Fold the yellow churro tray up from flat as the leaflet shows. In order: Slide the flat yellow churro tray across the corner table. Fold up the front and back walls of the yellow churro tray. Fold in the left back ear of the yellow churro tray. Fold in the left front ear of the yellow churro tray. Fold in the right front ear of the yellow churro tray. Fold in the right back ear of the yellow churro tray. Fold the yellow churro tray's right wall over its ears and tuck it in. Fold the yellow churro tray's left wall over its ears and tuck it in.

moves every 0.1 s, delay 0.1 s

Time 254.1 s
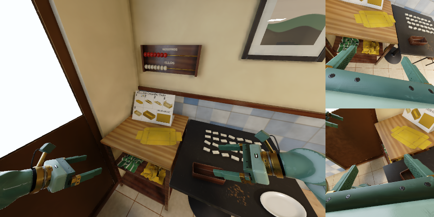C531 R551590313425550544552501586110e614601232 L430604317549557566584489447110e376583215

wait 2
L501499500500500499500
L503498502500500497500
L505497504501501495500
L507496505501501493500
L509494506501501491500e501505505
L511492508502501489500e501505506
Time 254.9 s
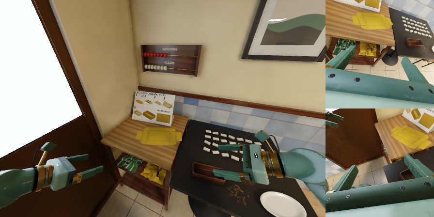C531 R551590313425550544552501586110e614601232 L432603319553553566583484446110e376584216

L511489510502501488500e503507508
L512487511502500486500e504509509
L512485514503500483500e504509510
L511484516503500482500e504510512
L510481519503499480500e505511514
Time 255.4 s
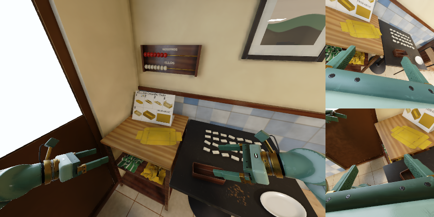C531 R551590313425550544552501586110e614601232 L438598324565536567576466445110e378588220

L508480521503497479500e506512515
L505478523503496478500e507511516
L503478526502496477500e507511518
L500478529501495476500e507511521
L496480532500493475500e508511522
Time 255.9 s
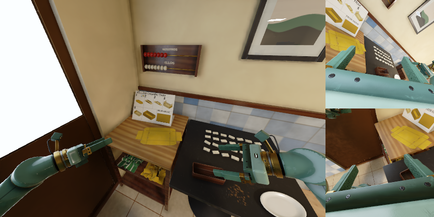C531 R551590314425550544552501586110e614601232 L442587336570507571561442446110e380593229

L493483535498491475500e508509524
L491487537496490476500e509508525
L488491540494490476500e509506528
L487497543491489477500e509504529
L488504544488488478500e510502530
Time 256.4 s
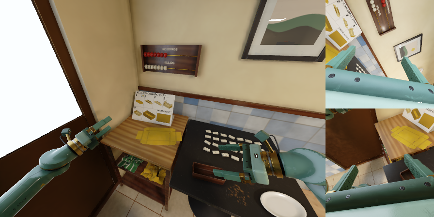C531 R551590313425550544552501586110e614601232 L438579355556482581537417457110e385598243

L490510545486488479500e510501532
L492517544483489481500e509498533
L495524543480490483500e509495534
L499529539478491486500e509492533
R500499499 L504532536476492488500e510489534
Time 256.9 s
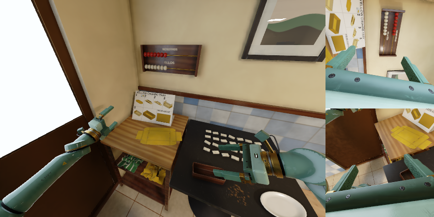C531 R551590313425550544552501586110e614601232 L434586379533490594509401487110e390598259

L508535531474494491500e510486534
L511535525473496493500e509484533
L514535520471497495500e510481534
L514534514469498498500e512480534
L510531507469498504500e516481531
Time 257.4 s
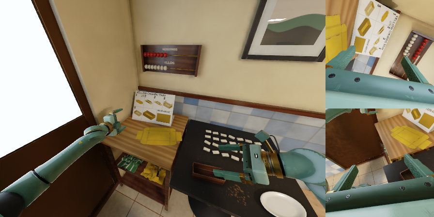C531 R551590313425550544552501586110e614601232 L438604394524530592492406532110e396591277

L506526500472498510500e520486528
L505519497475502518500e525490526
L514512497478513525500e534489530
L529503501483526528500e540484532
L539495503488534525500e540480530
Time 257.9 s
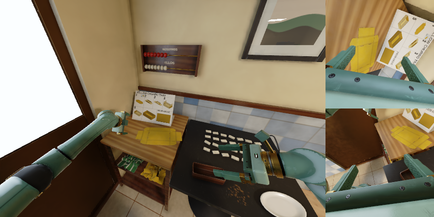C531 R551590313425550544552501586110e615601232 L443617396514573567514432572110e408584292

L542490503492537521500e537478526
L542485501495539518500
L541482499496539516500
L539481496497539515500
L538479494499538514500
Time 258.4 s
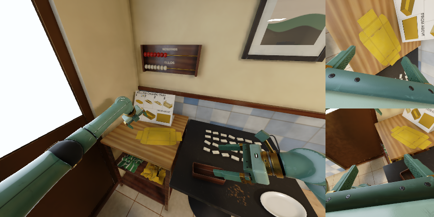C531 R551590313425550544552501586110e614601232 L464611397520587544578459547110e427572305

L536478493500538512500
L534477491500537510500
L531477490500535509500
L528477489501534508500e524472504
L525478488501532507500e521473501
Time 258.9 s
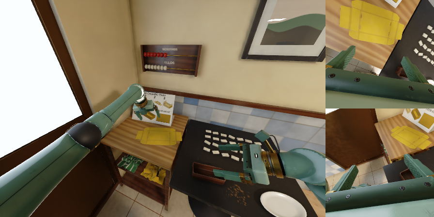C531 R551590313425550544552501586110e614601232 L483600393525593528596478485110e443559311

L520481487501530506500e520477501
L516487486500527504500e519482500
L508496486497522502500e515485499
L498507487494515499500e510490499
L488517490492506497500e502498500
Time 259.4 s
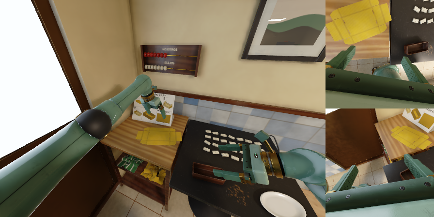C531 R551590313425550544552501586110e614601232 L492593386528595514578486439110e453548311

L482522492491499495500e497503500
L478524494491494495500e494505500
L479522495492493496500e493506499
L481518496494493497500e493508501
L486513497495494497500e494506499
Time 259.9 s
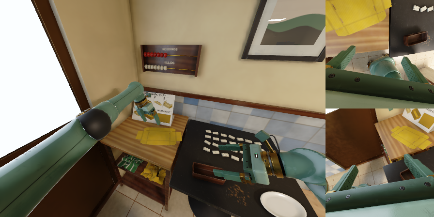C531 R551590313425550544552501586110e614601232 L484603383535594500577472442110e452549311

L490509498497496498500
L495505498498498500500
L498502499499499500500
hold
hold
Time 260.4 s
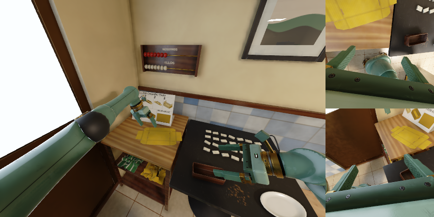C531 R551590313425550544552501586110e614601232 L479608382537593498579467449110e450551311

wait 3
L501498500
Le497500499
hold
hold
L499500499
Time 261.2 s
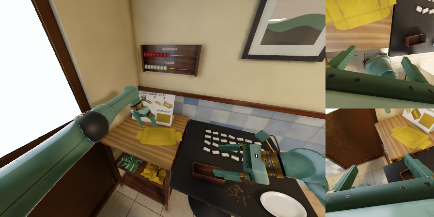C531 R551590313425550544552501586110e614601232 L479607382537593498579467449110e450551311

hold
R498499500501499501500
R494496500502498502500
R488492501503497504500e500499504
R482487501504495506500e501497507
R478482501506493509500e499498509 Le499501500
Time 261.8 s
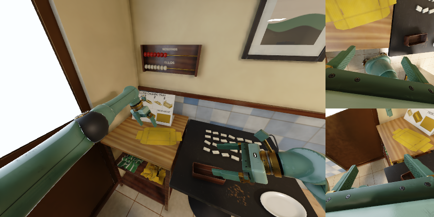C531 R549588314423546543549501587110e614602233 L479607382538593498579467449110e450551311

R474477501508492512500e497500511
R470473501508491514500e497499513
R468469501508491516500e496498516 Le499500500
R467464501508492519500e496498518
R467461501508493521500e496497519
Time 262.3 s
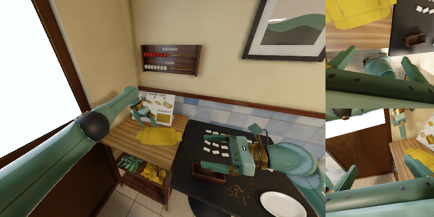C531 R534576314409523535536498593110e613601240 L479608382538593498579467449110e450551311

R469458503506494523500e495496521 L500499500
R473458505504495524500e495495522 Le498501500
R475459509501498524500e494493523
R478463515497501523500e494492524 Le498501500
R481470521493504522500e494490524
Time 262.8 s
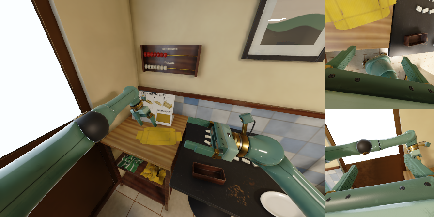C531 R519555317405483526526503596110e611598251 L479608382537593498579467449110e450551311

R483479527489507519500e494488525 Le498501500
R484490534486510515500e494486525
R484501539482511511500e492485526 Le498501500
R485508545477512509500e489485527
R486514546473512507500 Le498501500
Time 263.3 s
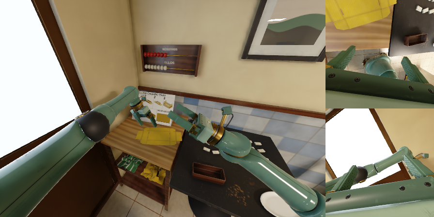C531 R510546332418463544533532589110e607591265 L479607382538593498579467449110e450551311

R484525545471512503500e486482527
R483535540470512499500e484482526 Le498501500
R483544534470512493500e484480526
R485550526471511488500e485477525 Le498501500
R489554518472511484500e485475523
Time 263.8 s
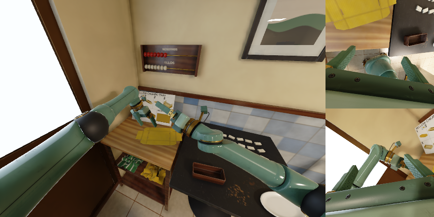C531 R501561354432490572547570554110e599583279 L479608382538593498579467449110e450551311

R494556509473510481500e485475521 Le498501500
R499556502474508478500
R504552496476507477500
R508546491478506477500
R512540488479505477500e485475514
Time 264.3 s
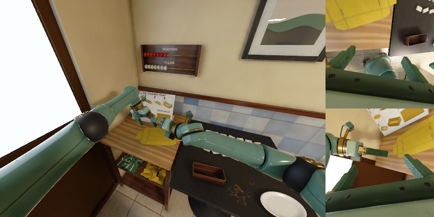C531 R499589359451545574576563511110e592571289 L479607382537593498579467449110e449551311

R515533486481504478500e485474513 Le500500500
R518526485483503479500e486477511
R518521485485502480500e487481509 Le498500499
R518516486487502481500e487482507
R517511487489501483500e489484506 Le498500499
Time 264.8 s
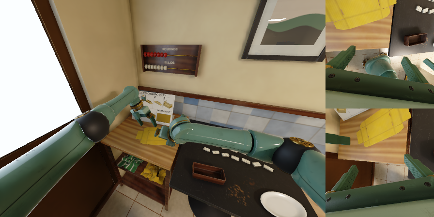C531 R507606352481580557595530490110e585560295 L479607382538593498579467449110e450551311

R516507488491501486500e490486504
R514504491492501489500 Le498501499
R510502493494501491500
R507501495496500493500
R504500496498500496500
